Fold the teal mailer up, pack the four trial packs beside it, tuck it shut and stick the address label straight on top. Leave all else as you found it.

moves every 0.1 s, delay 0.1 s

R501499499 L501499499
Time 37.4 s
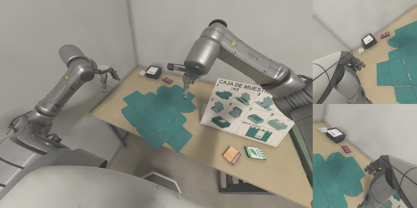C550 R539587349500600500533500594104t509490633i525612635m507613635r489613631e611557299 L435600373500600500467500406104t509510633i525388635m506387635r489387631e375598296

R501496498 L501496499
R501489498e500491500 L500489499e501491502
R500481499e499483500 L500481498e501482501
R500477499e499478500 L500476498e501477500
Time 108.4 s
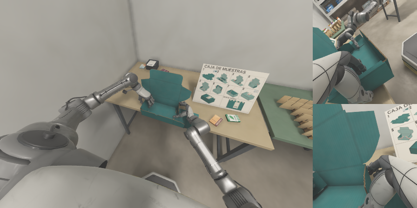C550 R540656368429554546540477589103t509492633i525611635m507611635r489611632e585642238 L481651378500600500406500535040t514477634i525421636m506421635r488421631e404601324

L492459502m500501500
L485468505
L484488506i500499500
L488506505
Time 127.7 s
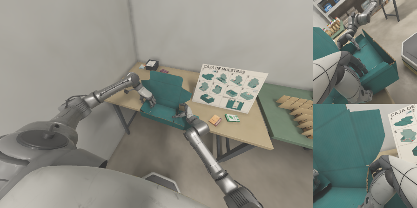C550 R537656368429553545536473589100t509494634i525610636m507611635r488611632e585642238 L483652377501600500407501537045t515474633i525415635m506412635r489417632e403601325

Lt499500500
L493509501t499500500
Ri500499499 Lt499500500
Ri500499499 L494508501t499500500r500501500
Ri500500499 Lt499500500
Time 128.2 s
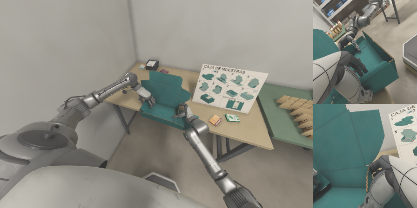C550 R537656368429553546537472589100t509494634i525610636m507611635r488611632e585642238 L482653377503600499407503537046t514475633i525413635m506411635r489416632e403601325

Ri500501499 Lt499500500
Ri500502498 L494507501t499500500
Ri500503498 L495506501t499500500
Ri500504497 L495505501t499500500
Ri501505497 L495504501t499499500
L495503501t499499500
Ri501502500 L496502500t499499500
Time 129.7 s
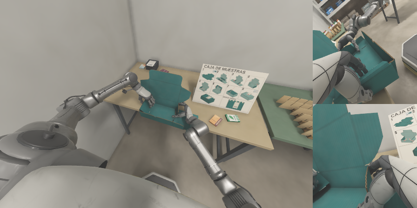C550 R537656368429553547537471588097t510498634i525611635m507611635r488611632e584642237 L482652377501600500407501537045t514475634i525414635m506413636r489417632e403601324

Ri499497501 Lt499500500
Lt499500500
R514497494 Lt499500500
R530488487i500497501
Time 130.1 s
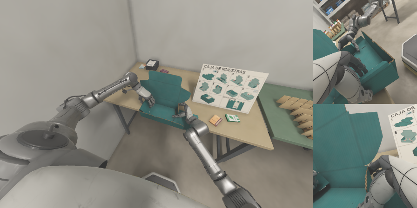C550 R540656367429553547537471588096t510497634i524609636m507611635r488611632e586642236 L482652377501600500407501537044t514475634i525416635m507414635r489418632e403601324

R540481481500500498500t500497500i501500500 Lt499499500r500501500
R541482477497501496500t499496500i500502499 Lt500497499i500502500m500502500r500502500
R531486476493501493500t499496500 Lt500497499
R519489477490502489500i500503499e532486493 Lt500497499
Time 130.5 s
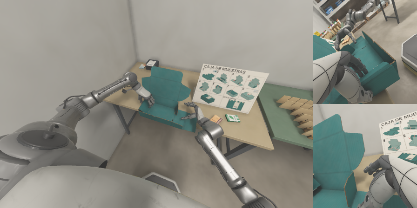C550 R555649358434560545536473589100t509493634i524606637m507611635r488611632e602637228 L481652377501600500407501537044t514477634i525417635m506415635r489419632e402600324

R511491479488503487500e525487500 Lt500497500
R508491480487503487500e521487505 Lt500497500r500502499
R506491481487502487500 Lt500497500
R507491481487502487500 Lt500497499
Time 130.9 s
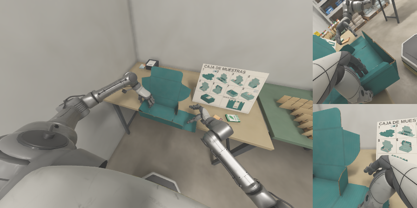C550 R560646349448578536537483591102t509492634i525608636m507611635r488611632e611632228 L482652377501600500407501537044t514476634i525417635m506415635r489420631e402600324

R507492481486503487500 Lt500497499r500501500
R506492480486503487500 Lt500497499r500500501
R494484478493502486500 L500502505500501501500t500497500m500502500
R477475475501499485500 L503501511500502501500t500497500r500501500
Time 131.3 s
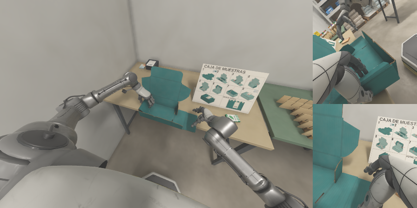C550 R562642340465591524538490592102t509492634i525608636m507611635r488611632e615628233 L482652378500600499407501538044t514476633i525417635m507415635r489420632e403600325

R465469474507497485500 L505501516501502501500
R461469475508497486500e481507518 L506502517501502500500
R456476484508497487500e475508526 L507501517500502500500
R451485497507497489500e468508533 L507501517500502501500
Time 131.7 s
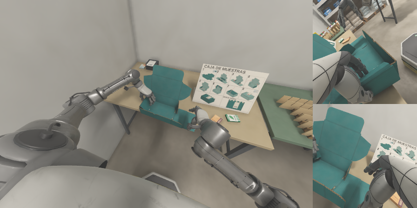C550 R547630331483592534531472591102t509492634i525608636m507611635r488611632e607632240 L484652385501600499409501541044t514477634i525417635m507416635r489420631e410599330

R448492508506496491500e463506536 L505501512501501501500t501494499i499503500m500504500
R447496514505496493500e462503535 L502501505
R448498515505496494500e463501533
R448498515506496494500e464499531
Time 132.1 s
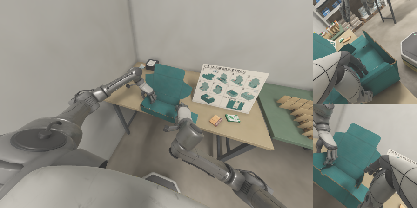C550 R526628336493591541523461589102t509492634i525608636m507611635r488611632e591634254 L485652388500600500409500542043t514476634i525418635m507416636r489420631e413598332

R450499515506496494500e464497529
R450499515505497494500e463495527
R451501516505496495500e465493525
R452504517506496495500e467492522
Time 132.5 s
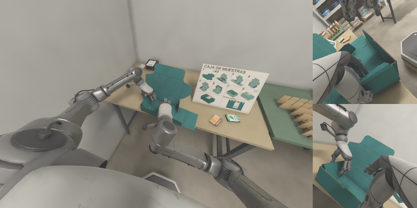C550 R502629345499587549513452586102t509492634i525608636m507611635r488611632e576632266 L486652388500600500409500542043t514476634i525418635m507416636r489420631e414598332

R456511520506495496500e472492519
R459518524505495497500e476491516
R463523526504494497500e483484523
R465525526504494497500e489473534 L500501499500500500500
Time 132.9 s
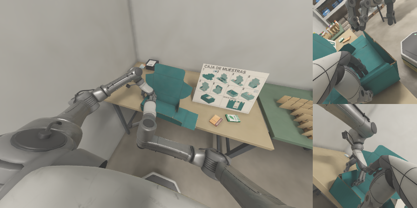C550 R486635354501584554505446584102t509492634i525608636m507611635r488611632e564627275 L486652388500600500409500542043t514476634i525418635m507416636r489420631e414598332

R477518519503496499500e494476529
R491507508
R500500500500499501500
R502499498
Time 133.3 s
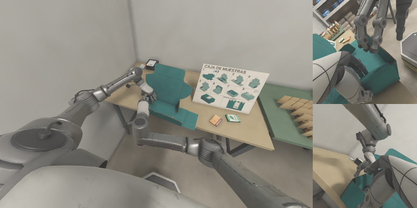C550 R480640359501582557502443582102t509492634i525608636m507611635r488611632e563621282 L486652387500600500410500543043t514476633i525418635m507417636r489420631e414598331

hold
Lt501493499i500503500r500501500
Lt502491499i500505500m500504499
R501500500
hold
Lt502489498i500506499m499505499r500502500
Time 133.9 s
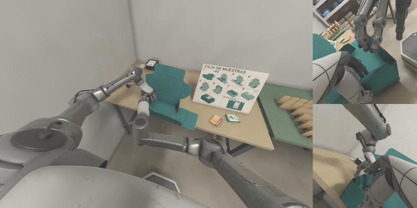C550 R480640359501582557502443582102t509492634i525608636m507611635r488611632e563621282 L486652387500600500410500543041t514476634i525419636m507417636r489421631e414598331

Lt502487498
Lt502486497i499507499m500506499
hold
R500501499 L501500499t501490498i499505499m500504499
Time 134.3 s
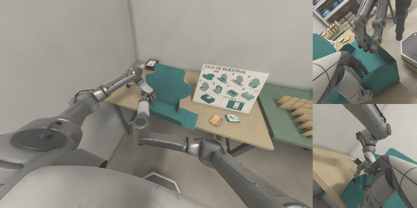C550 R480640359501582557502443582102t509492634i525608636m507611635r488611632e563621282 L486652387500600500410500543040t514475634i525419636m506418636r489421632e414598331

R498504500e499496504 L501499499499499498500t500498500i500501500m500501500r500501500
R497507501e498494507 L502497499499499496500t500501500i500499500m500499500r500499500
R497508503501501500500e496493507 L502496498499499495500t500501500
R497509503e495493507 L502495498499499494500i500499500m500498500r500498500
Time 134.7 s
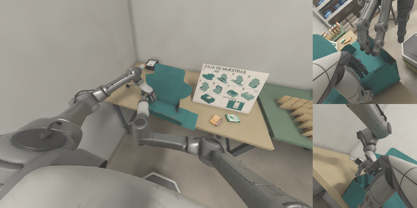C550 R479642360501582557502443582102t509492634i525608636m507611635r488611632e562619283 L486652387504600498409504542043t514477634i525418636m506417636r489421632e413599331

R497508502501501500500e495493507 L501495498498500494500t500500499i500499500m500498500r500498500
R498508501e495494506 L501496498498500495500t500501500i500498500m500498500r500498500
R499507500e497494506
R500507499e499494506 L501498498
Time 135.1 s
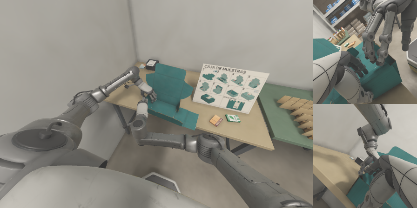C550 R478646361502582558503442581102t509492634i525608636m507611635r488611632e561617286 L487650387512599496410512541049t514480634i525415636m506415636r489418632e413599330

R501506499e499494506 Lt500498500
R501505499e499494506
R501505499e499494506
R501506499e498495505 Lt501497500i501501500
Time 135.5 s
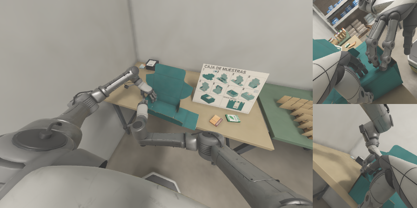C550 R478649362502581558503442581102t509492634i525610636m507611635r488611632e561614288 L487650387512599496410512541050t513480634i525415636m506414636r489418632e413599330

hold
L500500499501500502500t500499500i500501500m500503500r500501500
R501502500 L500502500502500506500t500498500i499502500m500501500r500502500
Ri500498500 L501504500503501510500t501485498i498509499m500505499
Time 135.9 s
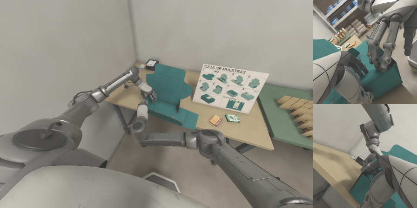C550 R478650362501581559503441581104t509492634i525612635m507611635r488611632e561614289 L487651387510599497410510541049t514480634i526415636m506415636r489419632e413599331

L500504500503501511500t500492499i499505499m500502499
Ri500497500 L500505500503501510500t500493499i500505499m500503499r500503500
Ri500497500 L499505500503501508500t500494499i500505500m500504500r500503500
Ri500497500 L499506501502501508500t500494499i500505500m500504500
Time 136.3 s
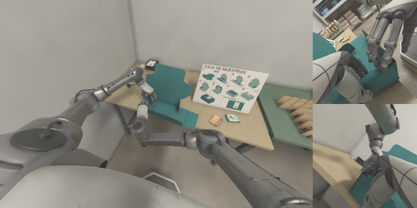C550 R478650362501581559503441581103t509492634i525611635m507611635r488611632e561614289 L486652388495600501410495543040t514474634i525419635m506417635r489421632e415597333

Ri500498500 L498507501502501508500t499496499m500503500
Ri500499499 L497508501502502508500t499497499
Ri500500499 L496509502501502509500t499497499
Ri500501499 L495510502501501509500t500496500i499503500m500502501
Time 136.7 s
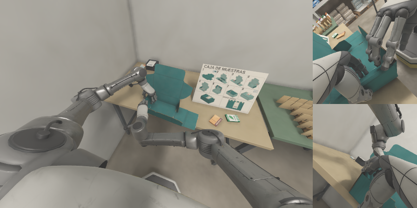C550 R478650362501581559503441581103t509492634i525611635m507611635r488611632e561614290 L486653389486599504412486545039t515473633i525419635m507418634r489422632e418596336

Ri500502498 Lt500496500
Ri500503498 Lt500496500
Ri499503498 Lt500496499
Ri499502498 L496509500500500503500t500496499
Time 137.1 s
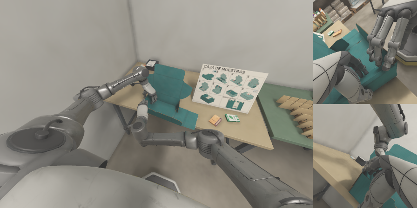C550 R477650362501581558503441581104t509492634i526614634m507611635r488611632e560614290 L485653389482598504413482546040t515474634i525419635m507417635r489422632e418595336

Ri499503498
R501500500498501499500i499503498 L496508500
R501499500495500500500i499503498e501495505 L496506500500499500500
R501497501492500500500i499503498e504490509 L496504500500498498500
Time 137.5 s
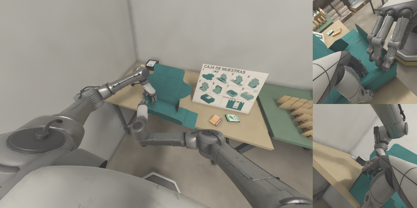C550 R477650362502582557503443582104t509492634i525614634m507611635r488611632e561613290 L485653389482598504413482546040t514474634i524419635m507417635r489422632e418596336

R502495501491500500500i499503498e504488510 L497503499500498497500
R502495500491500500500i499503498e504487510 L499501498500498496500t500496499m500503499r500502499
R502495500492499500500i499503498e504487510 L500499498500498496500t500496499
R502495500492500500500i500503498e503487510 L500498498500498495500t500497500i500502500m500501500
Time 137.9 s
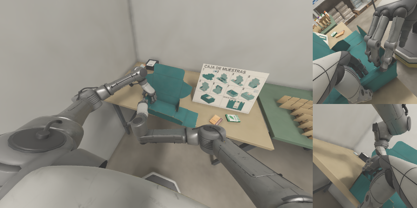C550 R478649361501588548502452588104t509492634i525615634m507611635r488611632e563608294 L486653388488599502411488543039t514474634i524420635m507418635r489422631e416596334

R502494500491500500500i500503498e502486510 L501497498499498495500t500499500i500501500m500499501r500499501
R502494499491500500500i500503498e501486509 L502495498499498494500t500499500i500499500m500498501r500498501
R501494499492500501500i499504497e501485509 L502494498498498493500t500500499i500499500m500498500
R500495499492500501500i500504497e500486509 L501493498498498491500t500499500i500501500m500499500r500501500
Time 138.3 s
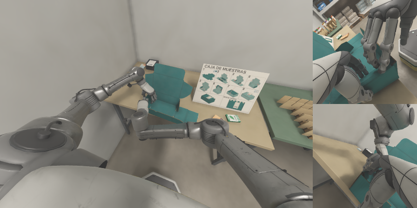C550 R478647361501593537501463593104t509492634i525615634m507611635r488611632e564602297 L486652387496600501409496541042t514476634i525418636m507417636r489421632e414598331

R500494500492500500500i500504497 L501492499497499490500i500501500r500500499
R500494500492500500500 L501491500497499489500t500501500i500498500m500497500r500497500
R501495500492500500500i500502499 L502490502496499487500t499505500i500493500m500494500r500492500
R501496499493500500500i500497501 L502491502496499487500t499507500m500495500r500492500
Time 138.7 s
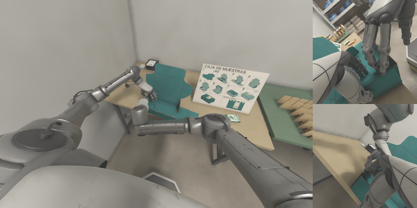C550 R478645361500597526502474597104t509492634i525615634m506611635r488611632e564598300 L487648388512599496409512539047t514479634i525417636m507415636r489419632e412599330

R500500499i500496502e499493504 L502494501t499507500i500497500m500499500
R500503499i500496501e499491505 Lt499504500i500501500m500502500
R501505498m501498501e500492505 L501499499500500500500t500501500
R501506499i500496501e499494503
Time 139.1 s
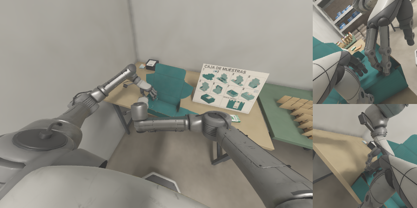C550 R478644361500597522502478597104t509492634i525613634m506612635r488611632e564595302 L488647388521598494410522538057t513486634i525413636m507413636r489413632e413600330

R501507499i500495502e499498501
R500508499i500494502
Rm501497502
Ri499493502
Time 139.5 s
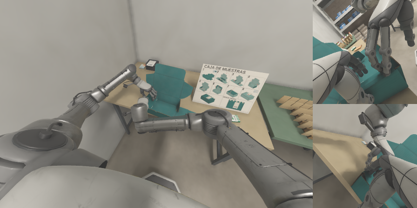C550 R478645361501597524502476597104t509492634i525614634m506613634r488611632e563595302 L488647389521598494410522538056t513485634i525414636m507413636r489413631e413600330

Ri499492502m501496502
hold
Ri499491503m502496502 L500499499
hold
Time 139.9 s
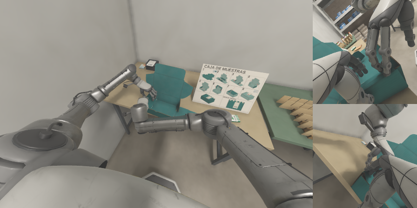C550 R478645361501597524502476597104t509492634i525613634m505611635r488611632e563595302 L488647389521598494410522538056t513485634i525414636m507413636r489413631e413600330

Ri499490503m503496502
Rm503496501
R501507499i498490503m504496501 L501500500501501502500t500498500i500502500m500502500r500503500
L503503500503501508500t500496499m500502499
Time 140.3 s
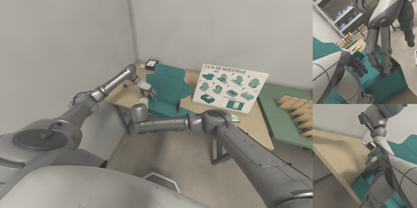C550 R478645361501597525502475597104t509492634i526612635m505611636r488611632e564595302 L488647389520598494410521539055t513485634i525414636m507414636r489413631e413600330

Ri498490503 L505506500504502514500t500499500i500501500r500501500
Ri498490503 L504507500504502514500t500497500i500503500m500504500r500502500
L503507501504501512500t501496500i500506499m500505500r500505500
Ri497489502m504496500 L500507500504501510500
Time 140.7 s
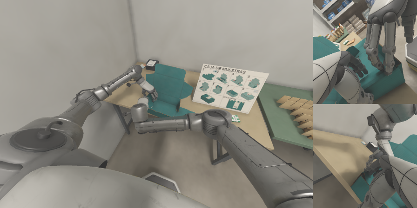C550 R478645362500597525502475597103t509492634i526612635m505611636r488611632e563595302 L488650389501600499409502541047t513481634i525418636m507418635r489417632e416598333

L499505500503501509500t501496500i500505500m500501500r500505500
Ri497489502m505497500 L498505500502501508500t500496500i500502500m500501500r500505500
Ri497489502 L498506501502501507500t500495499i500503500m500502500
Ri497490502 L498506501502501507500t500496499
